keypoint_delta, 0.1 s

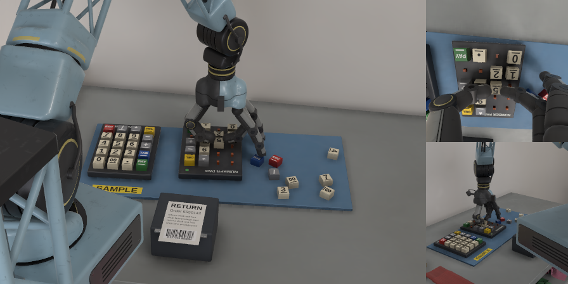R 42 952 1335, 1 100 0, 100 -1 -2, 15, tips 0 -22 158, 30 95 176, 0 16 160, -30 95 176. Camera 998, 2 58 81, 100 -3 0

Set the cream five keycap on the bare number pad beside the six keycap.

R500501500515500500485500500t500507497i500500500m500489495r500501500
